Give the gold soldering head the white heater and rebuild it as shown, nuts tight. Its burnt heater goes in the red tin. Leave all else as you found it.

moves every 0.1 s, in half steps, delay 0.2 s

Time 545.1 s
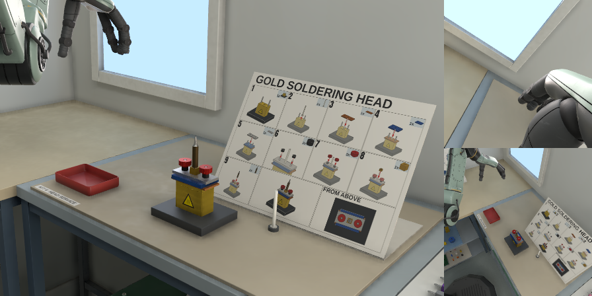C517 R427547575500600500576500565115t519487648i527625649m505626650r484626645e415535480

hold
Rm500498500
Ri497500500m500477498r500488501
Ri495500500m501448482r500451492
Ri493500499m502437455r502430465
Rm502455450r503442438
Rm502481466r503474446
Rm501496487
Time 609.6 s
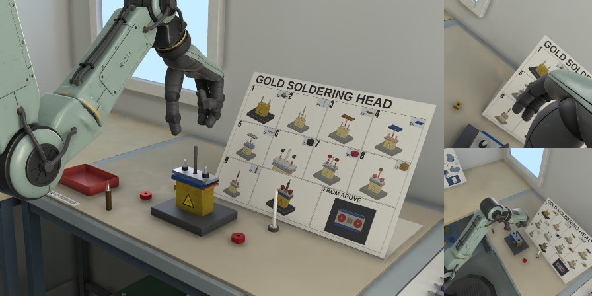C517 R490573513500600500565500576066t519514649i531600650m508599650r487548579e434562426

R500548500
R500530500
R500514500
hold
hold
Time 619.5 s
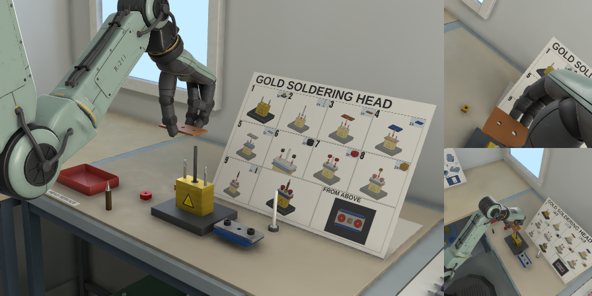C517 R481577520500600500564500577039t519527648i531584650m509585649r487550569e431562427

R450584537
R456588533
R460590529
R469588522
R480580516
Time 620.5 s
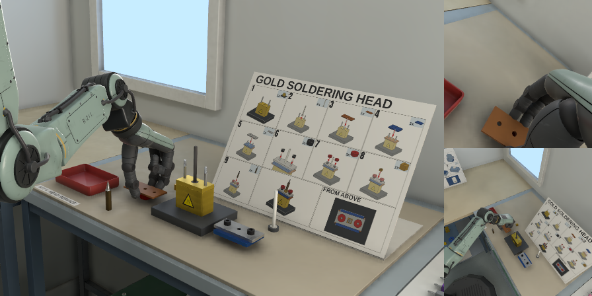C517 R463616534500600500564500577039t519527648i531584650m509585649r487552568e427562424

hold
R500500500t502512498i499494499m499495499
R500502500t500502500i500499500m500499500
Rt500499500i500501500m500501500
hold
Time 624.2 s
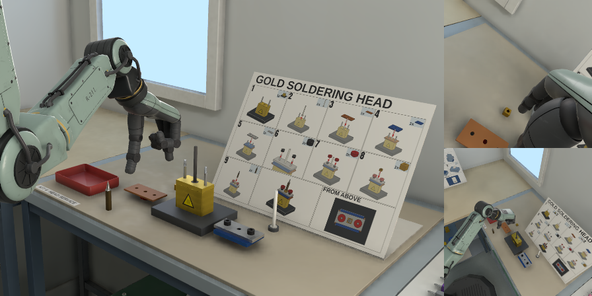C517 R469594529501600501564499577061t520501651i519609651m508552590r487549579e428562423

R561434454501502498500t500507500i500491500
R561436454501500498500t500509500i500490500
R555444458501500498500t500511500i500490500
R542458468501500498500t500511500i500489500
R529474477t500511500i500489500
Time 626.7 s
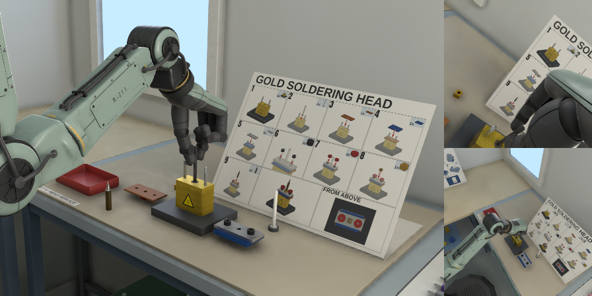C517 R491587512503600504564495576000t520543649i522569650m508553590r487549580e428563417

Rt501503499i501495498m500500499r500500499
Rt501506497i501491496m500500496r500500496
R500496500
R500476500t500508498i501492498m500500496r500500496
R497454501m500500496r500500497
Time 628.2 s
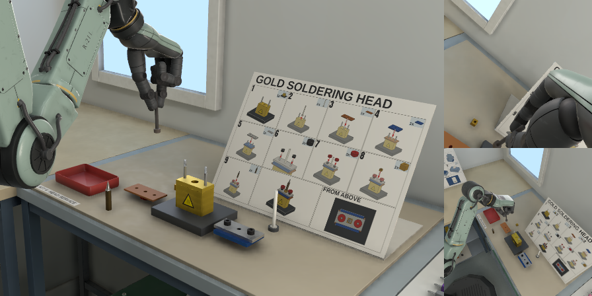C517 R465564527510599499564494576000t520546649i522567651m508554576r487551568e428560436

R417538548495500496500
R422548545497500497500
R430560542497500497500
R440570535497500497500
R457572525
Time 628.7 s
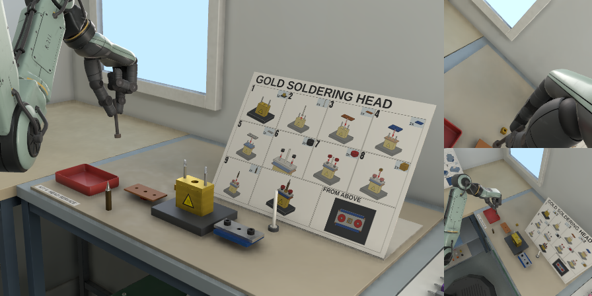C517 R442575541515599494565495576000t520546649i522567651m508554576r487552568e421558443

R474568515500498500500
R489554506
R498534499502500501500
R501516498
hold
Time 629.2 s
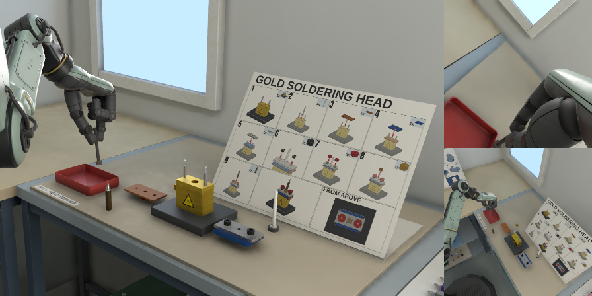C517 R434592546517598492564495576000t520546649i522567651m508554576r487552568e419558442

hold
R500502500
R495516507
R491532511
R492544510
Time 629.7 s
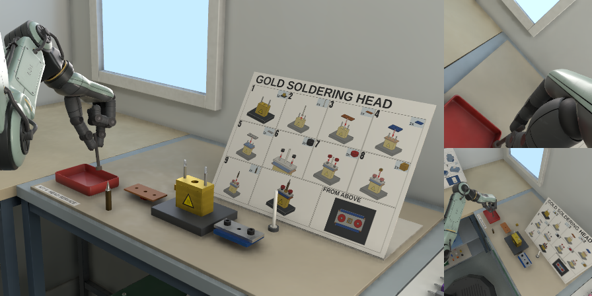C517 R433595547516598493565495576000t520546649i522567651m508554576r487552568e419558442

R496546505
R497534503
R491518507
R481510514
R476512520
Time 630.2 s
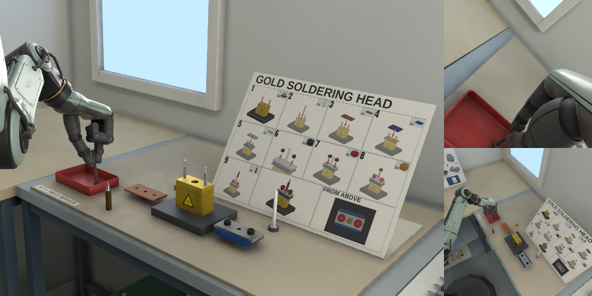C517 R431604549517598492565495576000t520546649i522567651m508554576r487552568e418558442

R474518521
R477524519
R483528515
R485530511t501506498i501494498
R487532510t500502499i500498499
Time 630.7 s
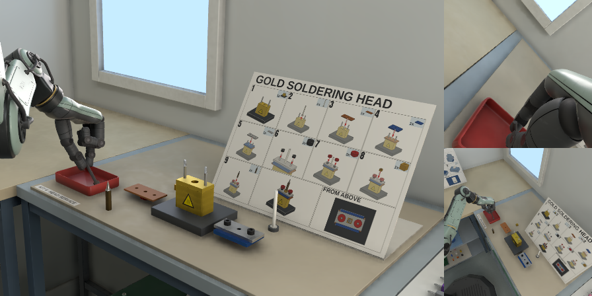C517 R425610554517598492565495576000t519546649i522567651m508554576r487552568e416556448

R491528507t500499500i500501500
R496516505
R500506500t500499500i500501500
Rt501499500i500501500
Rt500497500i499504500
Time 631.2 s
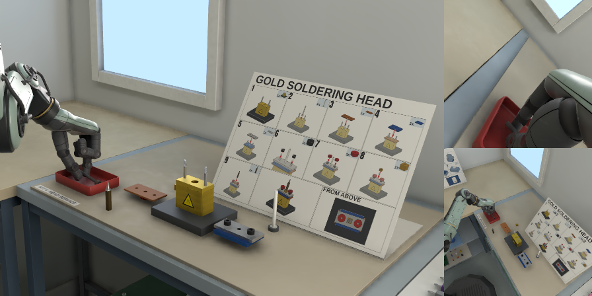C517 R423616556517598492565495576000t519545649i522568651m508554576r487552568e415555450

Rt500495500i499505500m500499503r500498503
Rm500500505r500497507
Rm500499509r500497508
Rr500499507
R500500500m500501505r500499505
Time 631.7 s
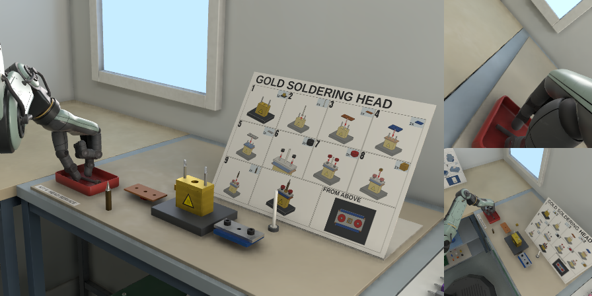C517 R423616555516598493565495576004t519540649i521573650m508553581r487549574e415555450

R500502500m500500503
Rm500500503r500500502
hold
R500496500m500500502
R500492500t500498500i500501500m500500502
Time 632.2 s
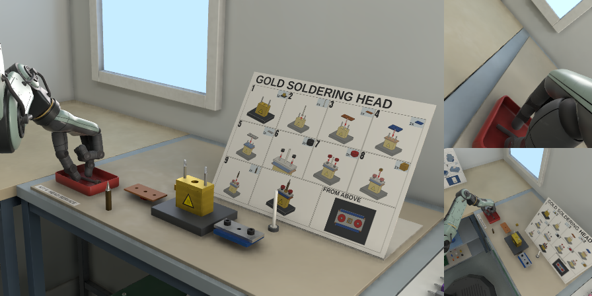C517 R423616556516598493565495576004t519540649i521573651m508553588r487548579e415555450

R500478500
R503462497
R520448489
R541444480502500501500
R562444472
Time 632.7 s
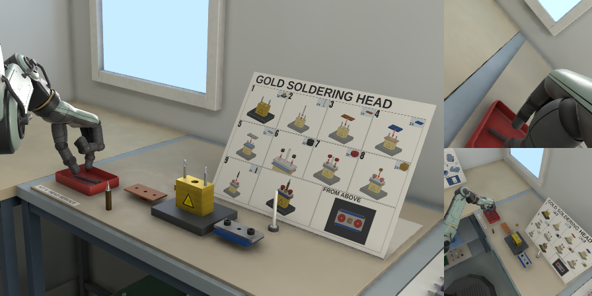C517 R425608555516598493565495576007t519538649i521574650m508553590r487549580e416556448

R577448461501500503500
R585454458501500503500
R587460458501500503500
R589464459501500503500
R589466457501500503500
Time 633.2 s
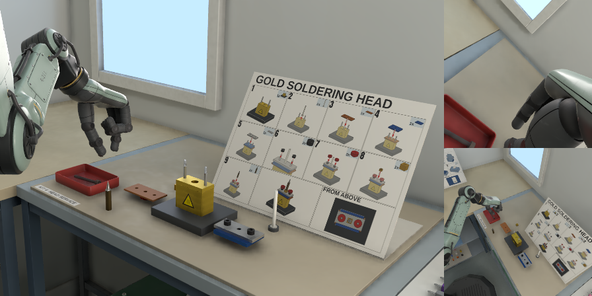C517 R445594544514599495564495576007t519538649i521574651m508553590r487549580e423560438

R589468457501500503500
R590472455503500503500
R590474455
R592476456502500501500
R592478456502500501500
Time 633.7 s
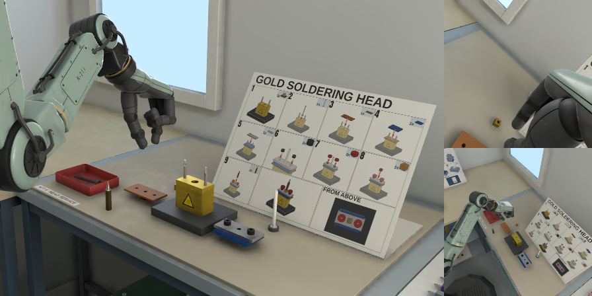C517 R470586532510599498564495577007t519538649i521574651m508553590r487549580e428561430

R592482456503502503500
R593484454
R593484454502500501500
R593488454503500503500
R593492454
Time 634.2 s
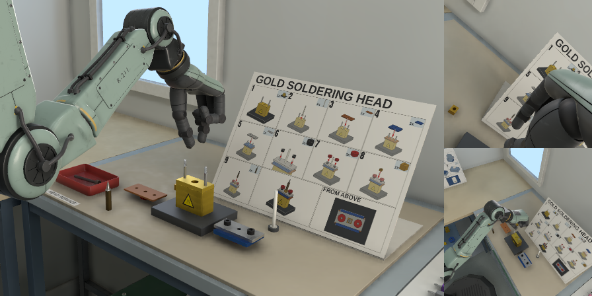C517 R495580519507600500564495576007t519538649i521574651m508553590r487549580e434561427

R595498455502500501500
R593504454502500501500
R590514455503500503500
R585524458
R565536469502502501500
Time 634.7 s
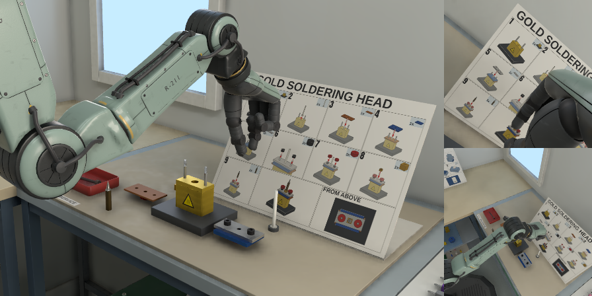C517 R521581506504600503564495577007t519538649i521574651m508553590r487549580e443560427

R543544479
R519542491
R503532497
R498518499
hold
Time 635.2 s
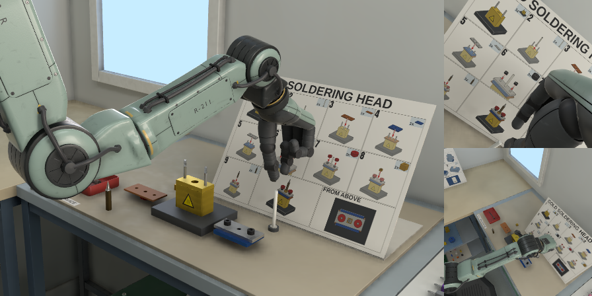C517 R532591501503600504565495576007t519538649i521574651m508553590r487549580e446560426

hold
hold
R497516501
R496534500
R496548500
R498552499t500502500i500497500
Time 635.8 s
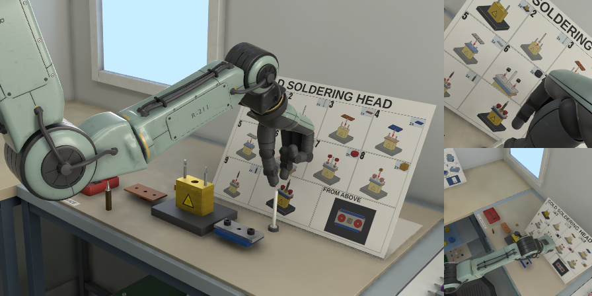C517 R531594501503600504565495576007t519538649i521574651m508553590r487549580e445560425

R498546499t500505500i500494500
R500532500t500505500i501494500
R500516500t500505500i501493500
Rt500504500i501493500
Rt500504500
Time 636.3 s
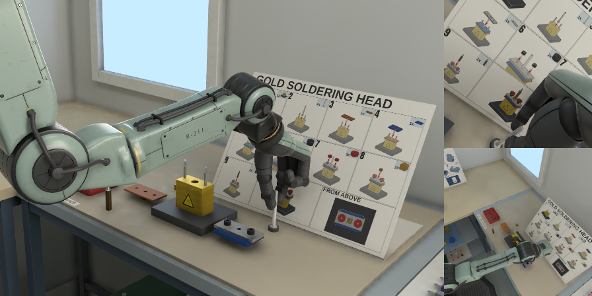C517 R531606501503600504565495576000t519542649i522569651m508553590r487549580e443560424

Rt501503499i501495498m500500499
Rt501507498i501492497m500500496r500500497
Rt501508497i501492497r500500496
R500496500t501509497i502491497m500500496
R500478500m500500496r500500497
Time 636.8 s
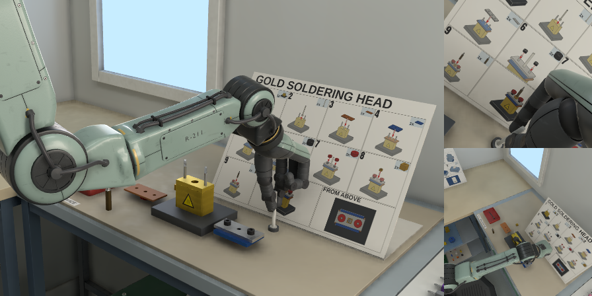C517 R531606501504600504565495576000t520544649i522565651m508553587r487549578e443561424

R499454502m500500496r500500497
R492430503
R483412504m500500496r500501497
R468408508
R452414512m500500496r500501497
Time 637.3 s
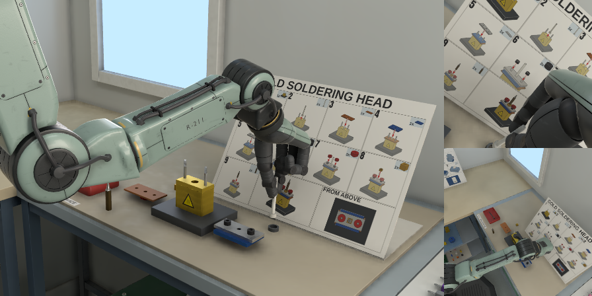C517 R530594502504600504565494576000t520544648i523565651m508553582r487549573e444560425

R435426516
R422440519m500501497r500501497
R410460523
R403478524
R408502522i500491497r500501499
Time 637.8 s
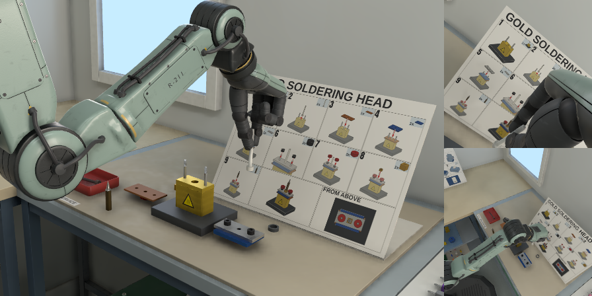C517 R513573506505600504565494576000t520544648i523565651m508554576r487550569e439561426

R418526520
R440544514
R463552511
R482546506
R496536500
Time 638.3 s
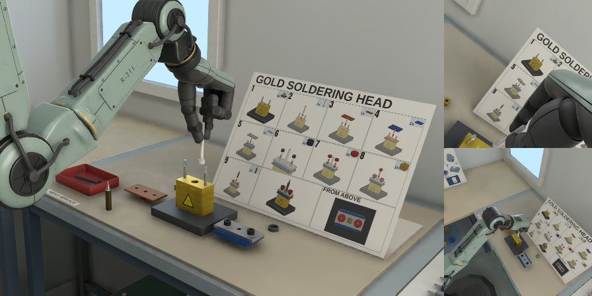C517 R492579511504600504565495576000t520544648i522565651m508554576r487552567e430563420

R500518500
hold
hold
R500502500
R500502500503500499500
R502504501
